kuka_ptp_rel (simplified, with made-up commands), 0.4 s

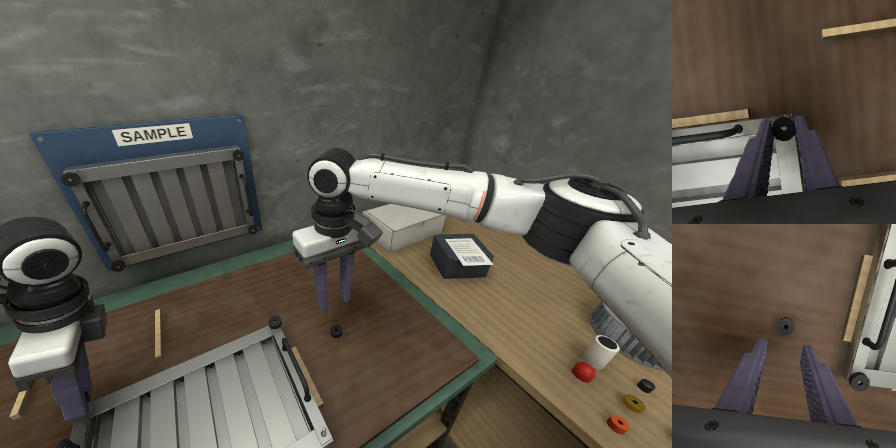R joints 92 27 -88 83 91 -93 -137, 518 -124 107, 0 0 -100, -24 97 0, 38. L joints 109 43 -118 99 96 -86 156, 462 287 76, -6 23 -97, 97 25 0, 25. Torso joints 393. Base. Camera 156 -25 505, 82 -24 -52, -28 -96 0

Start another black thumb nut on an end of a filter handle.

R: PTP_REL {A1 0.01, A2 -0.20, A3 -0.02, A4 -0.29, A5 0.01, A6 -0.05, A7 -0.09}
L: PTP_REL {A1 0.19, A2 -0.51, A3 -1.61, A4 -0.42, A5 0.22, A6 1.51, A7 -0.23}
L: GRIP(0.2)
